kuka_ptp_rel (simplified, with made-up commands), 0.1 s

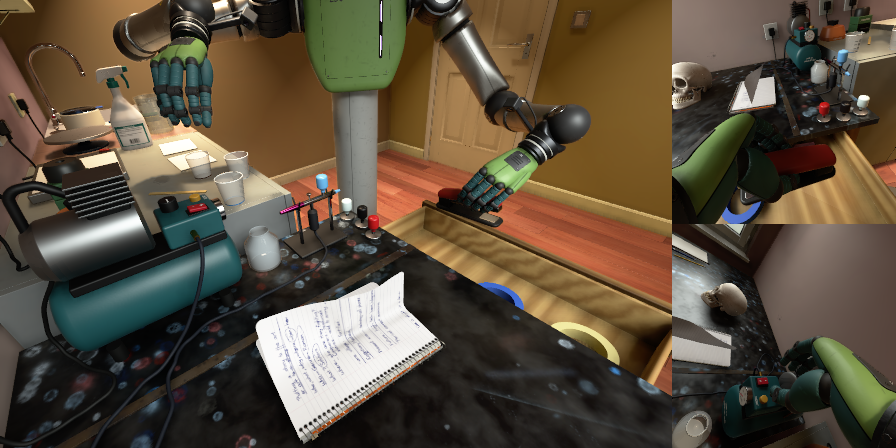R joints 61 74 -58 126 44 -62 56, 534 -301 1076, 28 1 -96, 96 3 28, 34, tips 18 36 125, 21 85 125, 4 85 125, -12 86 122, -27 84 111. L joints 17 33 -12 89 85 -80 -31, 478 202 858, -31 -41 -86, -65 75 -13, 24, tips 15 -22 124, 21 -65 126, 4 -58 125, -12 -56 122, -27 -59 109. Camera 1075 -91 1189, -85 0 -53, 4 100 -6

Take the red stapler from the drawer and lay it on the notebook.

R: PTP_REL {A1 -0.02, A2 0.04, A3 0.00, A4 0.00, A5 0.01, A6 0.05, A7 -0.01}
R: GRIP(34.1)
L: PTP_REL {A1 0.00, A2 -0.99, A3 -0.28, A4 1.73, A5 -2.84, A6 2.50, A7 4.49}
L: GRIP(9.1)
